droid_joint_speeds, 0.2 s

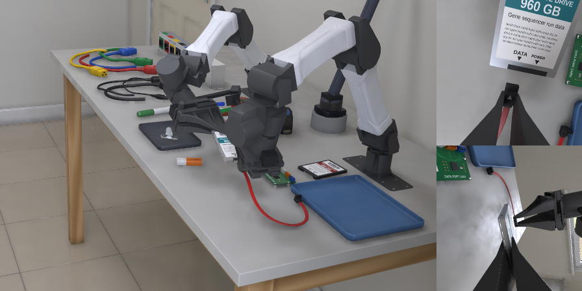R joints 38 56 60 9 38 65, 427 195 105, -10 93 -34, 2 35 94, 6. L joints -16 33 78 76 71 69, 442 315 77, -2 -34 -94, -100 6 0, 13. Camera 1059 1422 641, -41 -83 -38, -90 42 6

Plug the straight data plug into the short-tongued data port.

[0.00, 0.00, 0.00, 0.00, 0.00, 0.00, 1.00, 0.00, 0.00, 0.00, 0.00, 0.00, 0.00, 0.96]
